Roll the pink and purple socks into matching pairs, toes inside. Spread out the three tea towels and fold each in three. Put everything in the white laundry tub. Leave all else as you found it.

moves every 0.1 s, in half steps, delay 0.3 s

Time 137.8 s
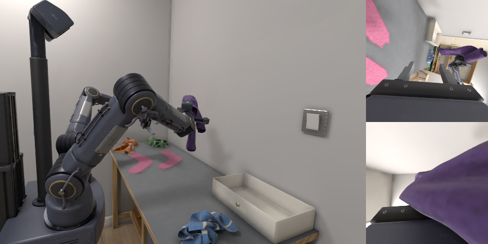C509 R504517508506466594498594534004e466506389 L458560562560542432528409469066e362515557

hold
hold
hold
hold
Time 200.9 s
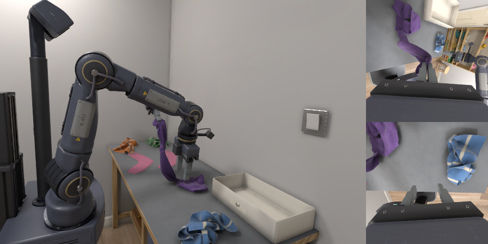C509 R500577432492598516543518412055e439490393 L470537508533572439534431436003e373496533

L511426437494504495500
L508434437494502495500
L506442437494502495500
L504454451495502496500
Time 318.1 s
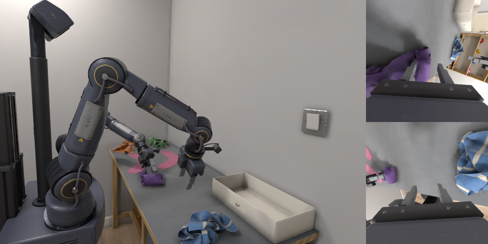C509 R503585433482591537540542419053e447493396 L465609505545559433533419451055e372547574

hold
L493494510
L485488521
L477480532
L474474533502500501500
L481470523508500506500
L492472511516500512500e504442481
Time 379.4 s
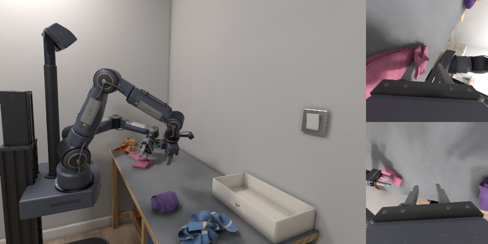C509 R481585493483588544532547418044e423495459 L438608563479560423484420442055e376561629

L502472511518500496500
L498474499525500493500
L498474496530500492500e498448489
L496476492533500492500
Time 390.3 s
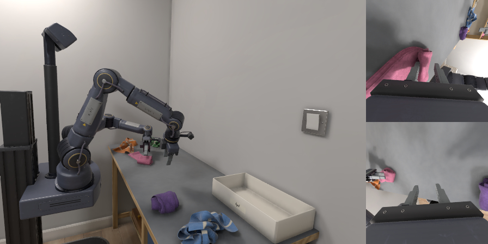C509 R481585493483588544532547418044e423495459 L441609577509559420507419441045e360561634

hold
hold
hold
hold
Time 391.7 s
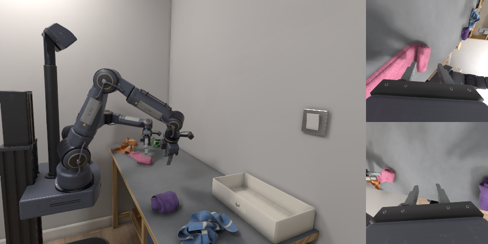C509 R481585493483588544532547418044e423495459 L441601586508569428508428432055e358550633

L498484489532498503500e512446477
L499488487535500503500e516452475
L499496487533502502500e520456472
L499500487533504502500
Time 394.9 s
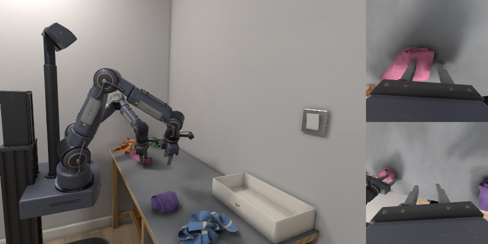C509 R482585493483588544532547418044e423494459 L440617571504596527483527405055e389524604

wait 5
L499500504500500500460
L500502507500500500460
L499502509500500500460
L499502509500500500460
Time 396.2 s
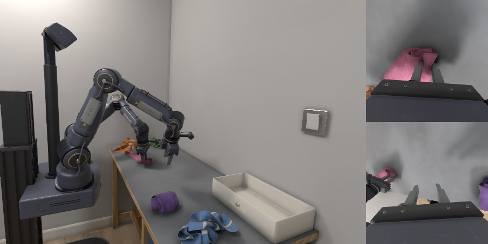C509 R481585493483588544532547418044e423494459 L441617574505596527484527405011e388524606

hold
hold
hold
hold
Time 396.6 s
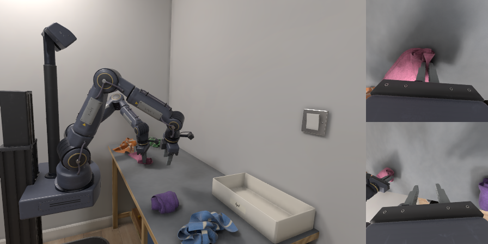C509 R481585493483588544532547418044e424494460 L441617575505596526484527405008e387524606

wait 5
L498500503496498502500
L498496506490496503500
L497490508483494503500
L497482508476492502500
L496478509472490502500
L496476512470490503500
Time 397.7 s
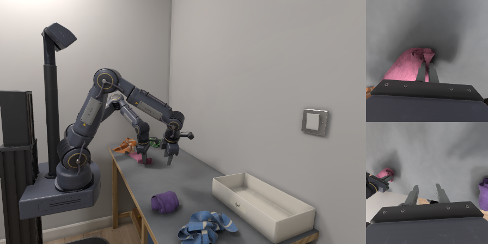C509 R482585493483588544532547418044e424494460 L441616575503598522485522404008e385524608

L496480512470488501500
L495482514470484501500e463520535
L495484514471484499500
L497484515471484499500
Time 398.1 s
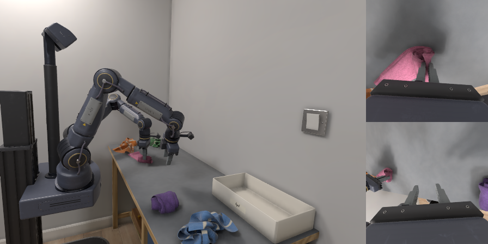C509 R481585493483588544532547418044e423494459 L440612578500600501492501400008e376525615

L495486516471484499500
L494488515471484499500
L493490517471482499500
L493492517472482497500
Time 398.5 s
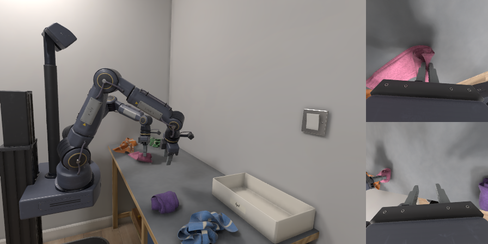C509 R481585493483588544532547418044e423494459 L440608581502598480504480402007e368529621

L493496517472482494500
L494498518473482493500
L495500521475480494500e457538526
L495504521476480492500
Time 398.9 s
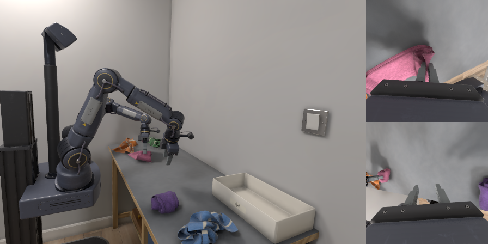C509 R481585493483588544532547418044e423494459 L439607585507591460516460410007e359534627

L494506518476480492500
L493506517474480491500
L494508518474480491500
L494512518474480491500
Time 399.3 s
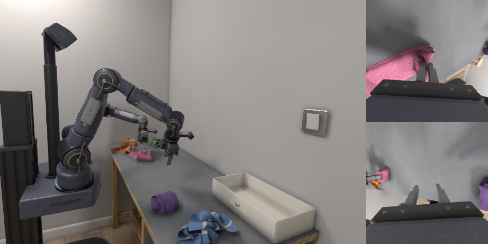C509 R481585493483588544532547418044e423494459 L438607589519582446525442422007e350542632

L495518514475484490500
L496524509478488489500
L497522508484490491500
L499516504490494493500
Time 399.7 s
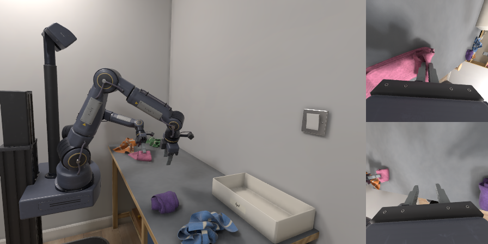C509 R481585493483588544532547418044e423494459 L437610594533568435531427439007e340552635

L499510502495496496500
hold
hold
hold
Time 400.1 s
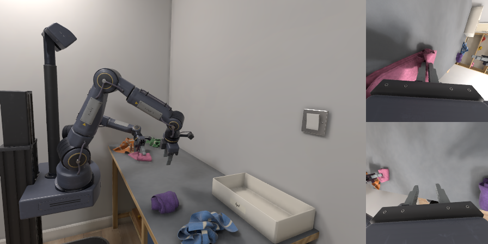C509 R481585493483588544532547418044e423494459 L436614595541559430529419449007e336560636

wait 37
L492496504502498501500
L486492509502496501500
L483496513502496501500
L485500511500496500500
Le486506499
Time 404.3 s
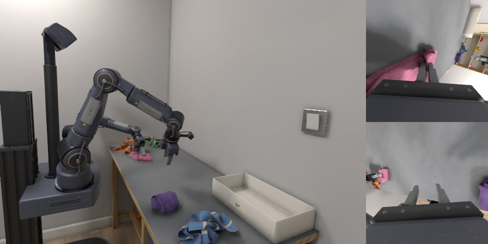C509 R481585493483588544532547418044e424494460 L435614596541559431531419450007e335558636

L494498501
hold
L498500499
hold
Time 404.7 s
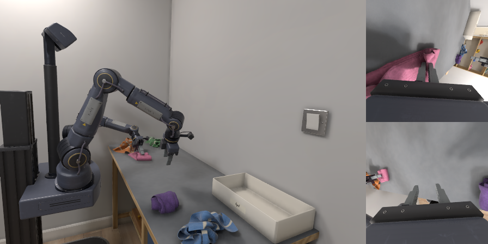C509 R481585493483588544532547418044e423495459 L433614598543559432532419450007e332559636

hold
hold
L500500497
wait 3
L502490494500500500540
L505482489500500500540
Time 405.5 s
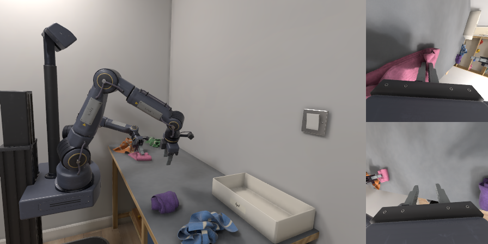C509 R481585493483588544532547418044e423495459 L433614598543559432532419450007e332559636

L507480487500500500540
L505482489500500500540
L503486490500500500528
L503488490
L502492494
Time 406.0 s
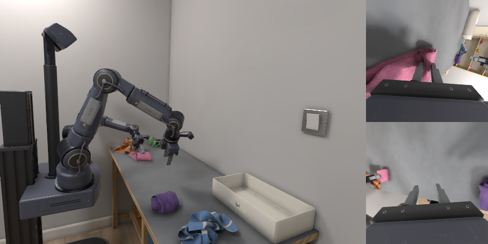C509 R481585493483588544532547418044e423495459 L434611596543559432532419450034e333556636

hold
hold
hold
hold
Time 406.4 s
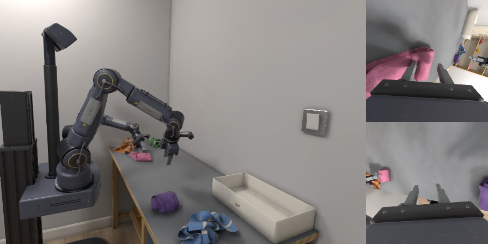C509 R481585493483588544532547418044e423495459 L435609595543559432532419450055e334555635

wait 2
L491494509
L485486521
L479478532
L477474535502500501500
L482474524508500506500e490472493
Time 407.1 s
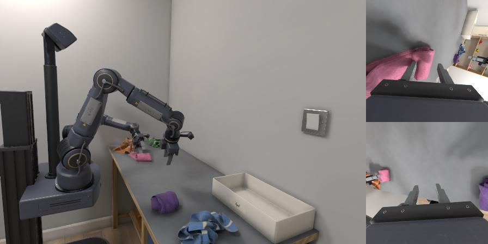C509 R481585493483588544532547418044e423495459 L433608597543559432532419450055e332554635

L491472509517500510500e505452489
L498472499524500515500e519434484
L502474494527500517500
L504476491529500518500
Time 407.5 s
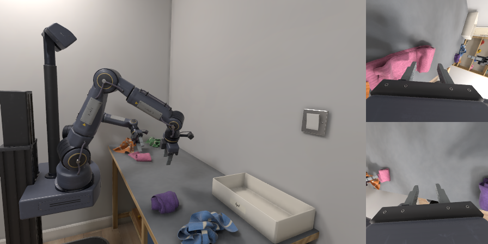C509 R481585493483588544532547418044e423494459 L430602603540565436535424445055e330548633

L505478489529500518500
L505484489529500518500
L504492488530502517500
L504498488528504516500
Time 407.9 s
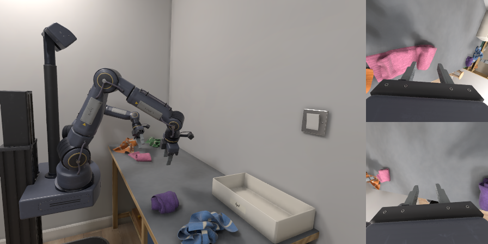C509 R481585493483588544532547418044e424494460 L431597601531582451544442431055e336532628

L504500488528508516500
L504500488529510514500e545476478
L503500485529510514500e547480480
L505502484529508514500e550482479
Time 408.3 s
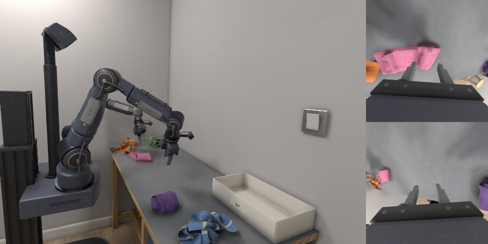C509 R481585493483588544532547418044e424494460 L432597599518593470547465419055e346521622

L508500481529508514500
L507500480528510516500
L507500480528510516500
L510500480528508513500
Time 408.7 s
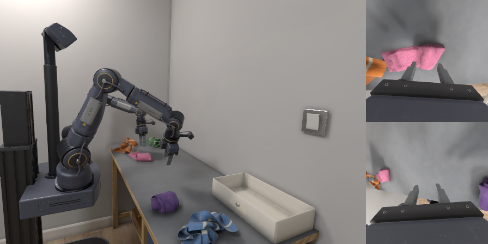C509 R481585493483588544532547418044e423494459 L434597595507599490544489411055e356517617

L508498481525508510500
L505498486517506507500
L503500490513504507500
hold
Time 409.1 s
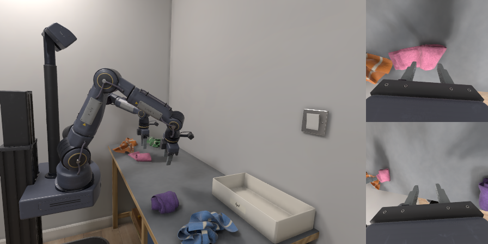C509 R481585493483588544532547418044e423494459 L436597591496599511538511408055e367515611

L500500497
hold
hold
L502506484504508501507
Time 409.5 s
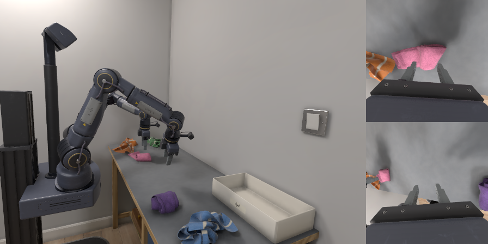C509 R481585493483588544532547418044e423494459 L436598590494598516536517408055e371515610

L507516470510516503500
L510528465515524503500
L510538473516528505500e550524489
L506550485512522504500
L501556498506512502500
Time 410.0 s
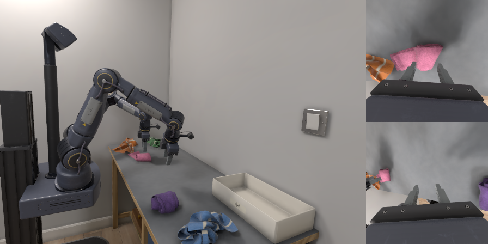C509 R481585493483588544532547418044e423494459 L438601585494597523525524406062e377517607

L496552509504506501500
L495544514
L496526509
L498508503
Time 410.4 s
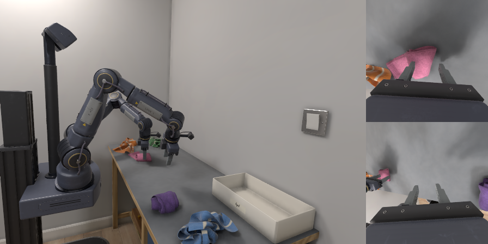C509 R482585493483588544532547418044e423494459 L439613584495595531514531406062e384522607

hold
hold
hold
hold
L499498502
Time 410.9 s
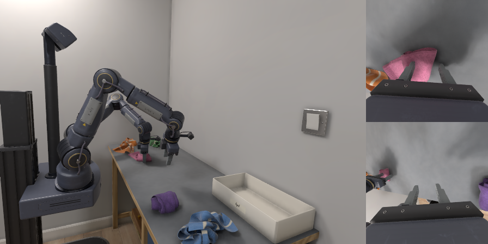C509 R481585493483588544532547418044e423494459 L438616586495595531514531406062e385524608

hold
L497498500
hold
L498498499
hold
L499500502500500500460
L498500503500500500460
L498500506500500500460
L497502508
L497502508498500499460
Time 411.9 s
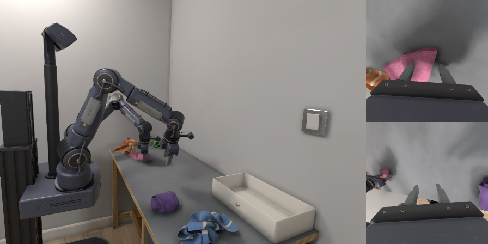C509 R481585493483588544532547418044e423494459 L438616586495595531514531406062e385523608

L497502508498500499490
L497502508500500500490
L496502505500500500492
L498502503500500500492
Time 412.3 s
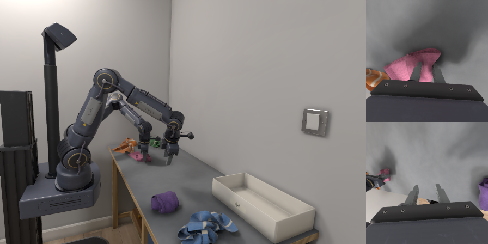C509 R481585493483588544532547418044e423494459 L438617588495595530514530406017e384523609

L498500503500500500492
L499500502500500500490
L498500499501500498490
L498500499500500500495
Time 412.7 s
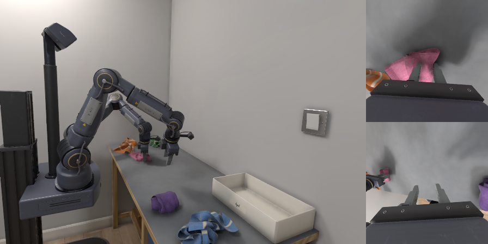C509 R481585493483588544532547418044e423494459 L438617589495595530514531406022e383524609

L498500499500500500495
L498500499500500500492
L497500500500500500491
L498500499500500500495
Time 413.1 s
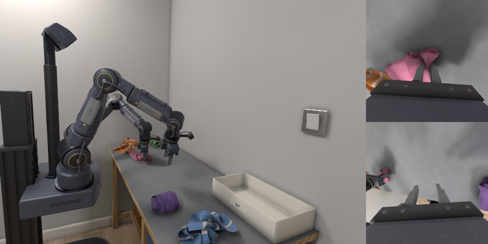C509 R481585493483588544532547418044e423494459 L438617589495595531514531406019e383524609

L498500499500500500495
L497500500500500500495
hold
hold
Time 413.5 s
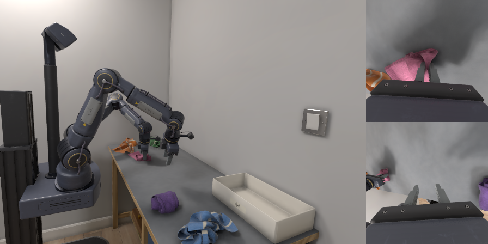C509 R481585493483588544532547418044e423494459 L438617589495595531514531406009e384523609

hold
L502498494498500499500e504510505
L509496487e509510501
L517496480496500499500
L524492470496500499500
L527492466496500499500
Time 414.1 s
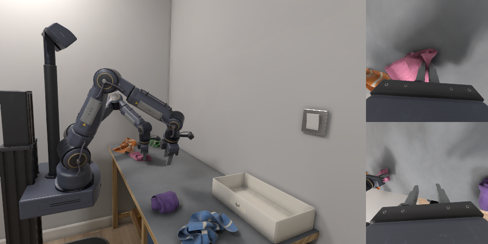C509 R481585493483588544532547418044e423494459 L438617588496595530514531406008e384524609

L530494462496500499500
L534496460494500498500
L536496457
L530496465494500498500e527518487
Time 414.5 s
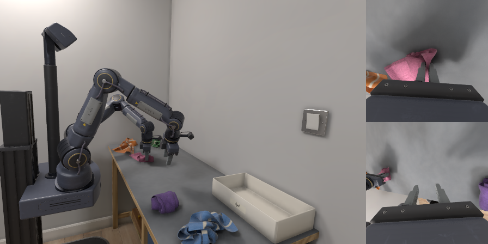C509 R481585493483588544532547418044e423494459 L444615582495596528514528405008e389526606

L520496475491498499500
L507490490484494495500
L497484500475492494500
L490480510470492493500
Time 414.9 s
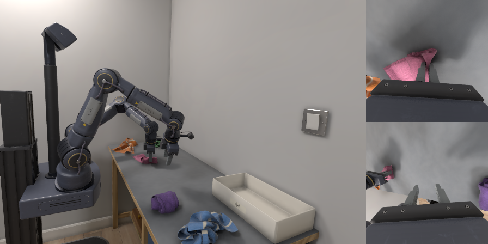C509 R482585493483588544532547418044e423495459 L451615574496597523515524404008e395529603

L489478515469490492500
L487480515469488492500
L487484515471488492500e450512542
L487486515473486490500e449514540
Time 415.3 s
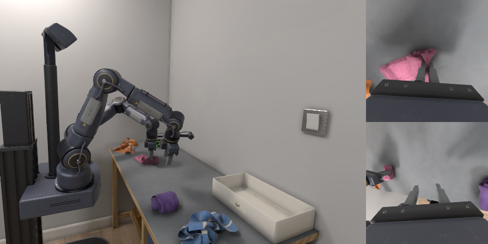C509 R481585493483588544532547418044e423495459 L451611574499600505521505402008e386529611

L487486515474484491500e449514537
L485486517474484491500e447512533
L485490517473484490500
L485492517473484490500
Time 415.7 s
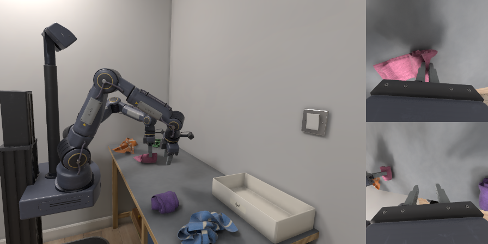C509 R481585493483588544532547418044e423495459 L448608578507598484530482406008e374531620

L484492515475486490500
L484494518477484488500
L483498520476480485500
L483502520478480486500
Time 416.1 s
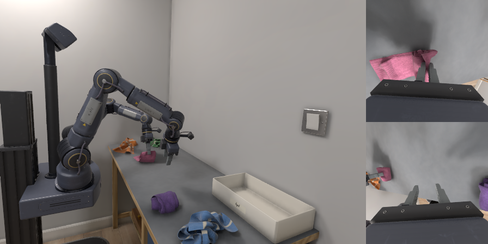C509 R481585493483588544532547418044e423495459 L445606581516593466539462416008e362534626

L482504519478482486500
L483506517479482485500e438542522
L482508519477480484500
L483510517477482484500
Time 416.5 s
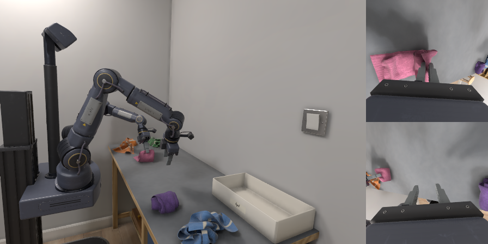C509 R481585493483588544532547418044e423495459 L442606586531583454545445430008e348538631

L485514517479484485500
L488518513479486485500
L490522510482488484500
L493520507487490488500
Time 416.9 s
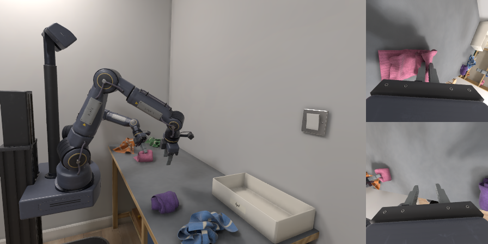C509 R481585493483588544532547418044e423495459 L439608590547570447546429447008e334549634

L495516504491492491500
L497508500496496495500
L497502500
hold
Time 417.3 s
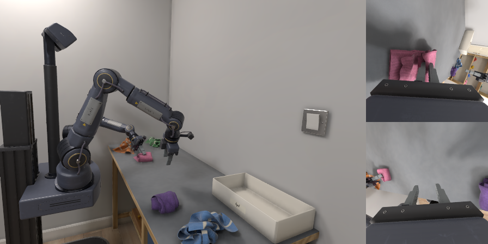C509 R481585493483588544532547418044e423495459 L437613592558558444542419460008e327560635

hold
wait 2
L500500497
hold
L500500497
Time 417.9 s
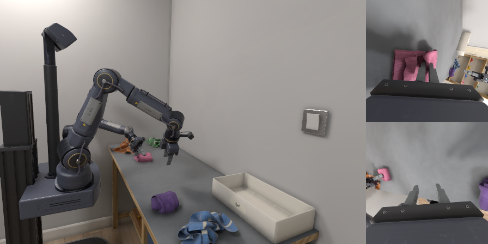C509 R481585493483588544532547418044e423495460 L437613593560557444541418461008e326561635

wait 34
L491498509498500499500
L484498515497502498500
R498498499 L487500511
hold
hold
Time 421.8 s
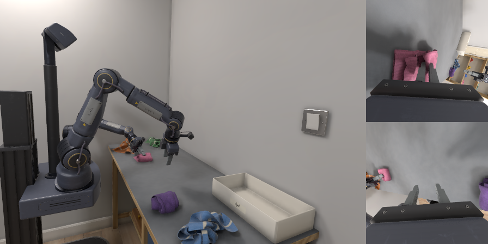C509 R481585493483588544532547418044e423495459 L436613594560556443541417461008e324563635

hold
L504490495500500500540
L506482492500500500540
L507480490500500500540
L507484490500500500540
